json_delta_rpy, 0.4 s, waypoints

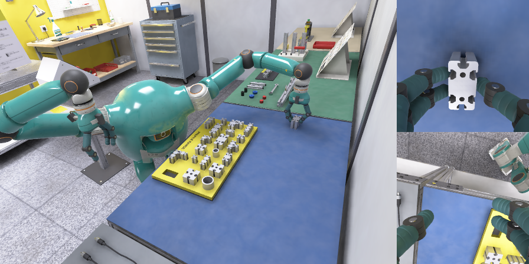R 356 -218 211, 0 1 -100, -79 62 0, 67, tips 0 -43 146, 12 41 147, -12 41 147. L 337 630 40, 0 0 -100, 87 50 0, 27, tips 0 22 146, 12 -23 147, -12 -22 147. Base. Camera 1081 -128 655, -79 27 -55, 39 91 -11

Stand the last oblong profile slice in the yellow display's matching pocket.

{"right": {"grip": 0.54, "thumb": {"thumb_x": 0.0, "thumb_y": -0.3, "thumb_z": 0.0}, "index": {"index_x": 0.0, "index_y": 0.1, "index_z": 0.0}}, "left": {"position": {"x": 0.1, "y": 0.0, "z": 1.0}, "grip": 0.08, "thumb": {"thumb_x": 0.0, "thumb_y": -16.3, "thumb_z": -6.0}, "index": {"index_x": 0.0, "index_y": 12.0, "index_z": -3.8}, "middle": {"middle_x": 0.0, "middle_y": 13.0, "middle_z": -3.9}}, "base": {"forward": 0.0, "left": -0.1, "turn_left": 0.0}}
